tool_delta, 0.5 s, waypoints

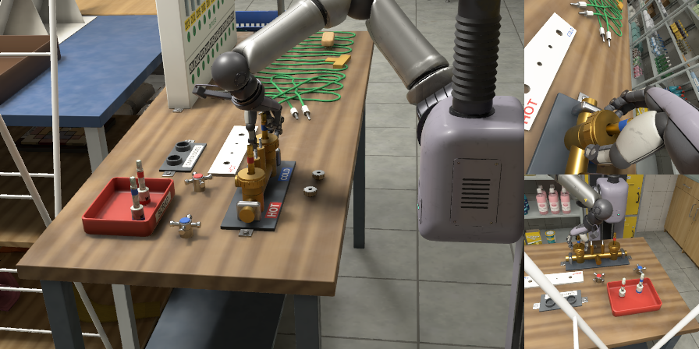R -32 612 1394, 1 100 0, 59 0 81, 46, tips 13 10 104, 20 68 105, 5 69 104, -9 37 47. Base. Camera 1495, -3 44 90, 100 6 0

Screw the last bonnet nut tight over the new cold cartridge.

R499503501501500607487t500500500i500500500m500500500r500500500 B500500500
